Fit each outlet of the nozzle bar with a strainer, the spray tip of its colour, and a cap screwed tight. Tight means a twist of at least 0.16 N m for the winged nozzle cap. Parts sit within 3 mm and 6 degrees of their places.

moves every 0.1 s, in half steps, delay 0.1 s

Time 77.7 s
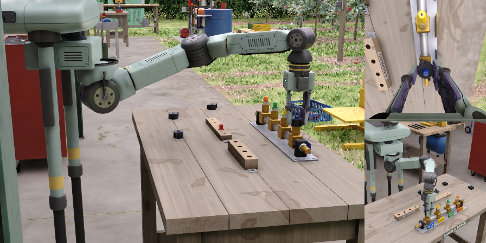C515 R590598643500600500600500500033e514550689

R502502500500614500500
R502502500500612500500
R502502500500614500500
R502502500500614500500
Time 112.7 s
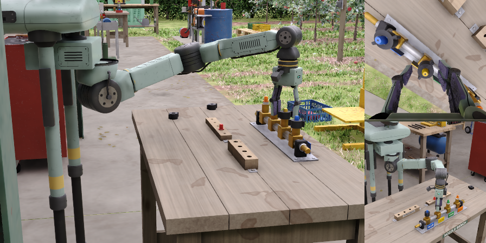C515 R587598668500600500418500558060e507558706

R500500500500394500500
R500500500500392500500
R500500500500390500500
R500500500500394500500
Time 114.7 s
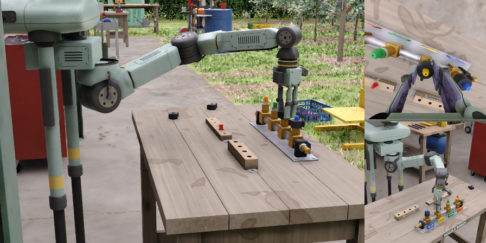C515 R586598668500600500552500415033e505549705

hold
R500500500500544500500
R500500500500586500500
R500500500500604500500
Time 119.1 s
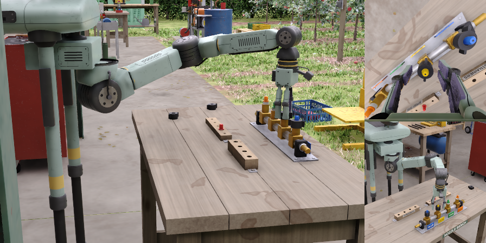C515 R586598668500600500460500408060e506553706

R500500500500392500500
R500500500500390502500
R498500500500390502500
R500500500500390500500
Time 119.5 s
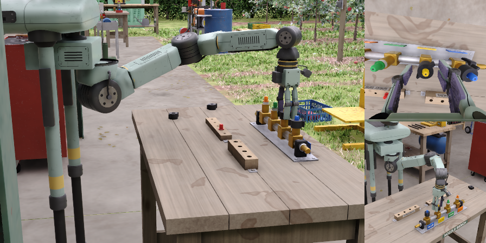C515 R586598668499600500537500407060e505550705

R500498500500392500500
R500500500500392500500
R500500498500392500500
R500500498500392500500e497490496
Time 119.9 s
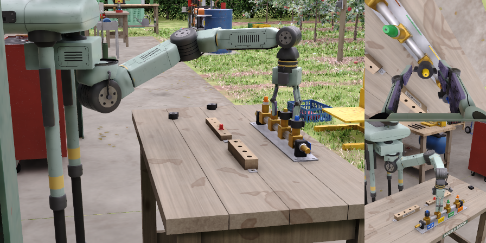C515 R586598668500600500592500462060e504547704

R500500498500392500484e502508502
R500500500500390500500
R500500500500396502500
R500498500500434500500
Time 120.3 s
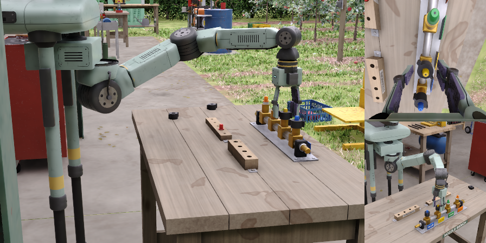C515 R586598668500600500592500538051e504546704

R500500500500476500500
hold
R500500500500500500480
hold
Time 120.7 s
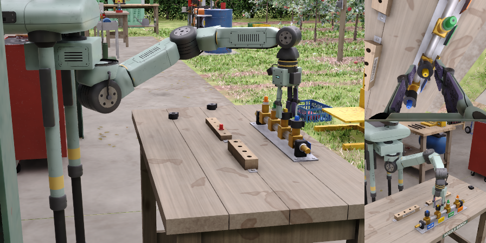C515 R586598668500600500583500556044e504545703

hold
hold
hold
hold
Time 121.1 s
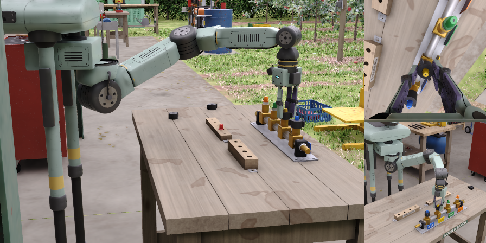C515 R586598668500600500583500556033e504545704

hold
hold
R500500500500544500500
R500500500500586500500
R500500500500606500500
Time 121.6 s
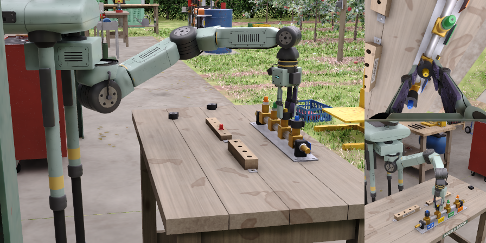C515 R586598668500600500589500546033e504545704

R500500500500606500500
R500500500500608500500
R500500500500606500500
R500500500500608500500
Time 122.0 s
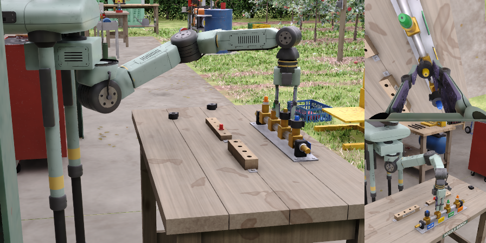C515 R586598668500600500596500472033e505548705

R500500500500606500500
R502500500500608500500
R502500500500606500500
R502500500500604500500
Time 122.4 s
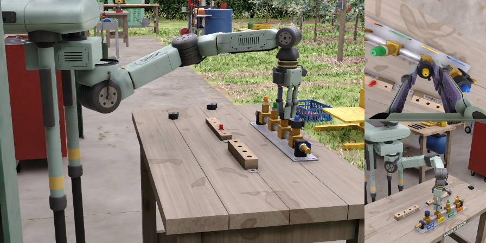C515 R586598668500600500548500412033e505551706

R502500500500608500500
R502500500500606500500
R502500500500608500500
R502500500500606500500
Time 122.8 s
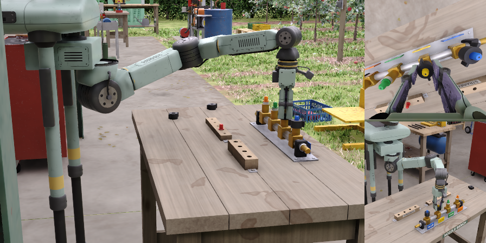C515 R586598668500600500473500404033e506554706

R502500500500606500500
R502500500500606500500
R502500500500606500500
R502500498500606500500
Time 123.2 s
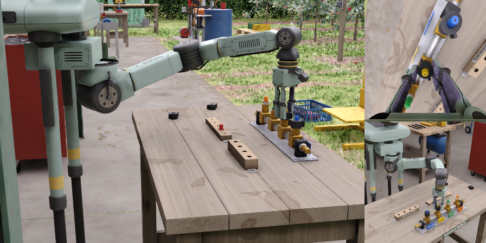C515 R586599668500600500413500450033e507556706

R502500498500606500500
R502500498500606500500
R500500500500608500500
R500500500500610500500
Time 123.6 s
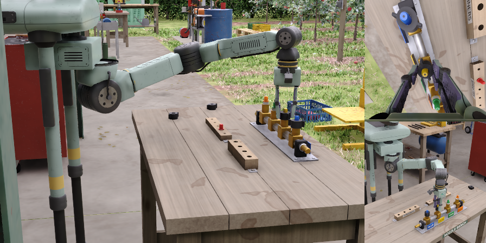C515 R586599668500600500403500524033e507558706

R500500498500608500500
R500500498500608500500e504498497
R500500498500604500500e500488498
R500500500500606500500
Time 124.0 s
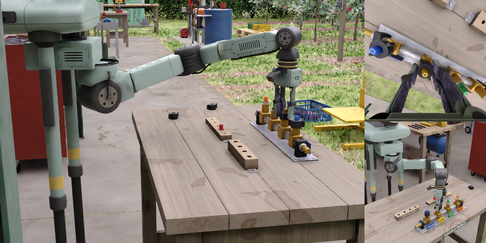C515 R586599668500600500448500585033e508559706

R500500500500600500500
R500500500500576500500
R500500500500544500510
R500500500500520500500
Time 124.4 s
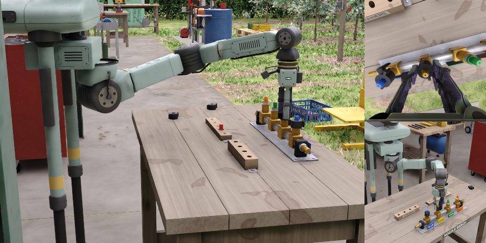C515 R586599668500600500513500599033e507559706

hold
hold
R500500500500492500517
R500500500500456500500
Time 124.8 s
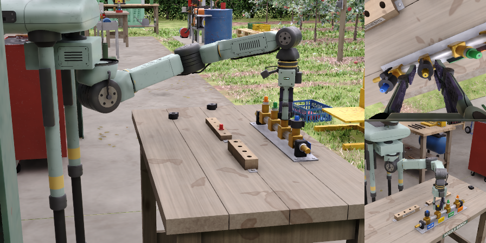C515 R586599668500600500522500597043e507559706

R500500500500416500500
R500500500500396500500
R500500500500394500500
R500500500500390500500
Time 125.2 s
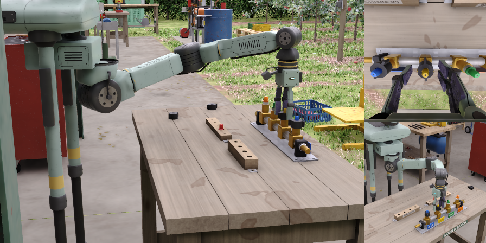C515 R586599668500600500473500596060e507558706

R500500500500390500500
R500500500500392500500
R502500502500392500500
R500498502500392500500
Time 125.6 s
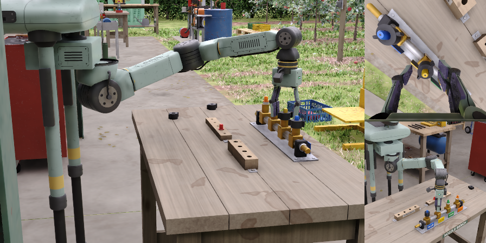C515 R586599668500600500412500548060e507556706

R500500500500392500500
R500500500500392500500
R500500500500390500500
R500500500500390500500
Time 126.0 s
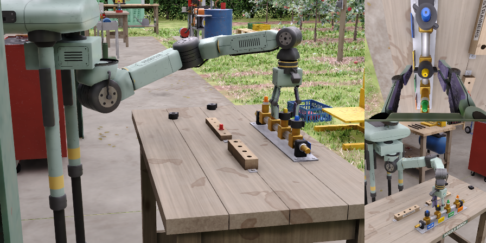C515 R587599668500600500404500473060e506554706

R498500500500392500500
R500500500500394500500
R500500500500390500500
R500498500500392500500
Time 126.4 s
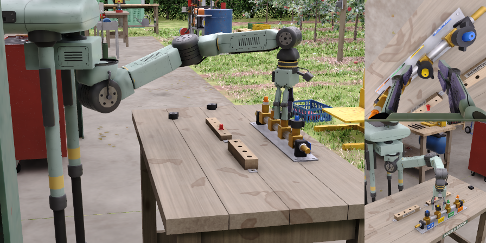C515 R586599668500600500453500412060e505551705

R498500500500394500484
R500500500500394500500
R500500500500400500500
R500500500500434500500
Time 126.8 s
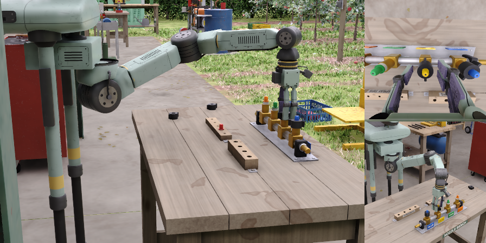C515 R586599668500600500528500404053e505548705

R498500500500476500500
hold
R500500500500500500480
hold
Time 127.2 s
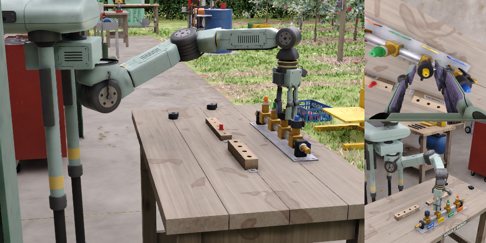C515 R586599668500600500555500417044e504547704

hold
hold
hold
hold
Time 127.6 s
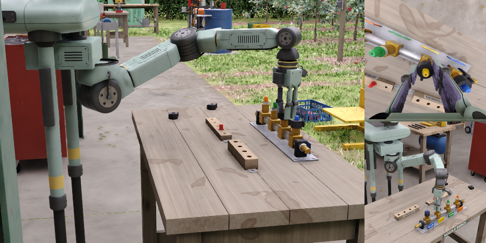C515 R586599668500600500555500417033e504547704

hold
hold
R500500500500544500500
R500500500500588500500
R500500500500606500500
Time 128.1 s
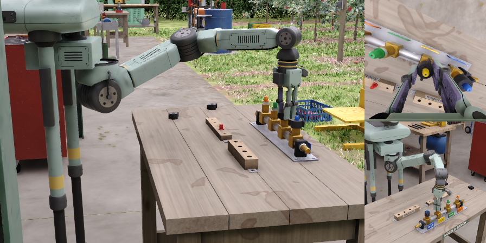C515 R586599668500600500545500411033e504547705

R500500500500608500500
R502500500500610500500
R502500500500610500500
R502500500500608500500
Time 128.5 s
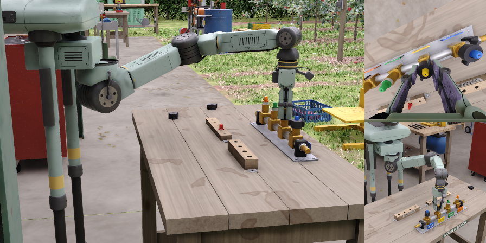C515 R586599668499600500469500405033e505550705

R502500500500608500500
R500500500498610500500
R500500500498608500500
R500500500500608500500
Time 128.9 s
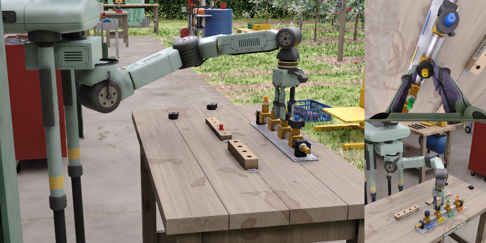C515 R586599668500600500410500456033e506553706

R500500500500610500500
R500500498498610500500
R500500498498608500500
R500498500500608500500
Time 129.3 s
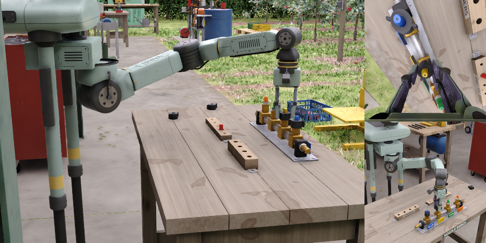C515 R586599668500600500406500533033e507556706

R500498500500608500500
R500498500500608500500
R500498498500608500500
R500498500500598500500
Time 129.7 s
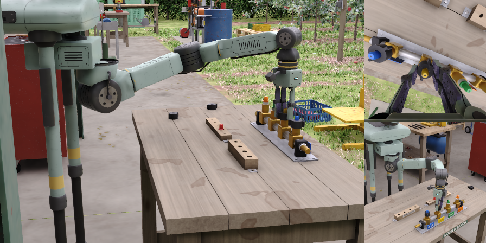C515 R586599668500600500457500590033e507558706

R500498500500584500500
R500498500500558500500
R502500500500536500500
hold
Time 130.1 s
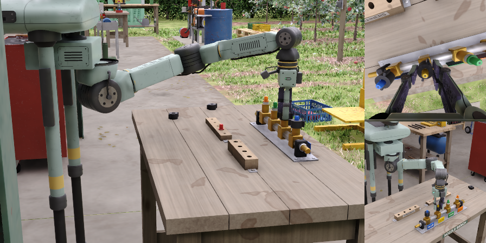C515 R586599668499600500513500599033e508559706

R502500498500508498500
hold
hold
R500500500500500500512
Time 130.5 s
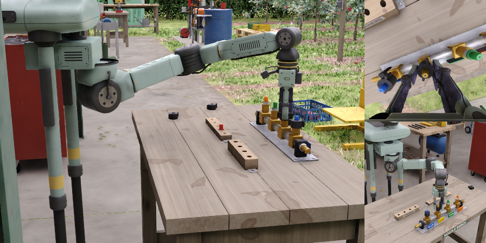C515 R586599668500600500520500598033e508559706

hold
hold
hold
R500496500500500500503
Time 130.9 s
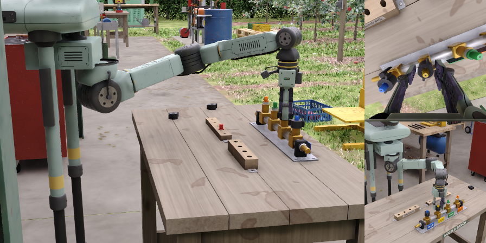C515 R586599668500600500520500598045e508559706

R500480500
R500460500
R499442504500492500500
R494434515500478500500
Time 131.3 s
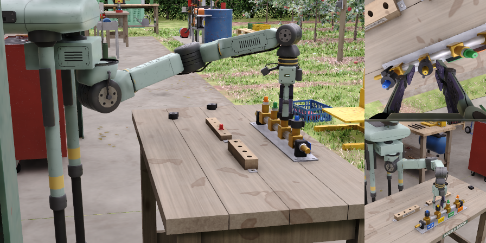C515 R586595668500600500520500598048e508557705

R482444541500458500500
R470458571500442500500
R463478592500432500500
R458492601500426502500
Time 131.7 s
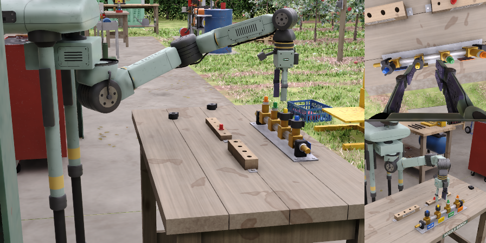C515 R583583676500600500493500600048e503551708

R456502601500426502500
R457506603500424500500
R457510603500424500500
R459512603500424500500
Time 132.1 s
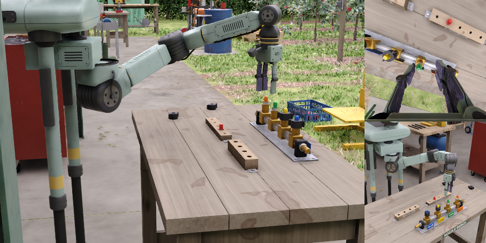C515 R574583697500600500443500582048e491550721

R460516599500426502500
R458518599500426502500
R457520603500424500500
R458520599500426500500
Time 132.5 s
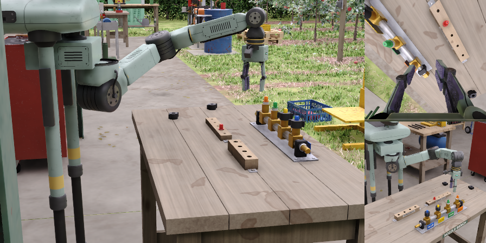C515 R565586719500600500408500539048e479551730

R458522601500424500500
R460522599500426500500
R460524599500428500500
R458526601500426500500
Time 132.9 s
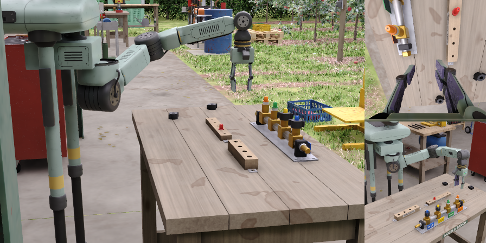C515 R556590740500600499401500486048e469552736

R458526601500424502500
R458526597502426502500
R460528597502426500500
R458530599502426500500
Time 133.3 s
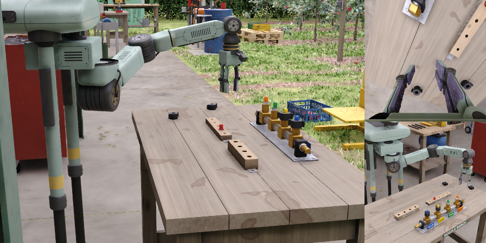C515 R547596761500600499423499436048e462554740

R458532599500426500500
R461534595500428500500
R463536592502428500500
R466536584502432502500
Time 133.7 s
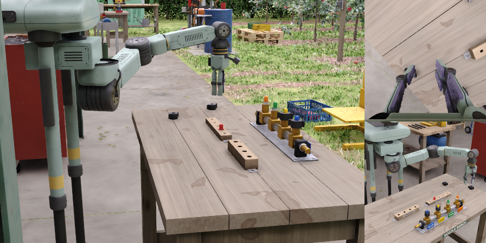C515 R538603782500600499468499405048e459557742

R473534565502446502500
R484528541502464500500
R491516522502480500500
hold
